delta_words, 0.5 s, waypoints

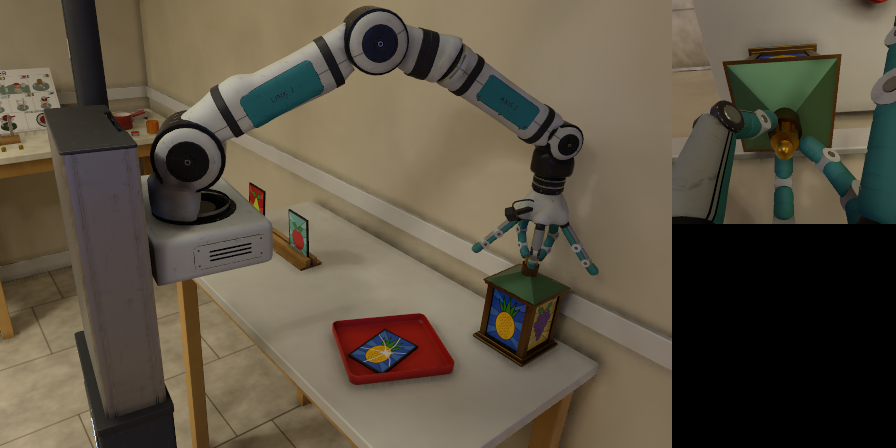R 428 516 997, 0 100 0, 35 0 94, 30, tips 0 -23 146, 112 -36 130, 14 19 146, -14 18 146, -112 -36 130. Base. Camera 1591, 2 42 91, 100 -4 0

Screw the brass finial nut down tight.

R right 0 ccw 16 close 23t500508498i499500501m495494498r505494498l501500500 B500500500
